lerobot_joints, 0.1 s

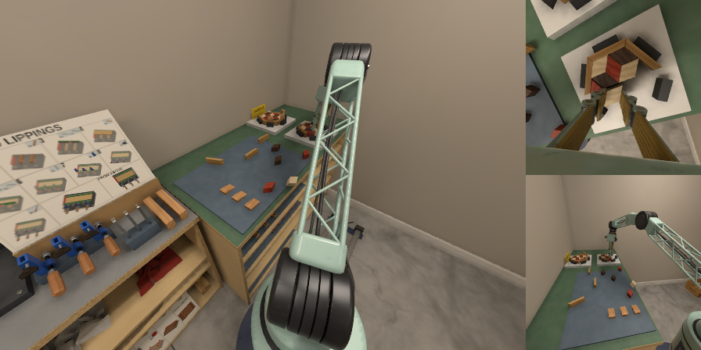R joints 70 58 47 9 82 -42, 422 -923 82, 10 16 -98, -49 -85 -19, 35. Torso joints 23. Base. Head -52 41. Camera 32 143 601, 47 -59 -66, -79 -62 0
{"j1.pos": 69.9, "j2.pos": 58.2, "j3.pos": 47.1, "j4.pos": 8.7, "j5.pos": 81.8, "j6.pos": -41.6, "grip.pos": 20, "t1.pos": 22.7, "forward.pos": 0.0, "left.pos": 0.0, "turn_left.pos": 0.0, "pan.pos": -51.9, "tilt.pos": 41.0}

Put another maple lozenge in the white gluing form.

{"j1.pos": 69.7, "j2.pos": 58.2, "j3.pos": 47.5, "j4.pos": 8.7, "j5.pos": 81.2, "j6.pos": -41.5, "grip.pos": 17, "t1.pos": 22.8, "forward.pos": -0.1, "left.pos": 0.1, "turn_left.pos": 0.0, "pan.pos": -51.8, "tilt.pos": 41.1}
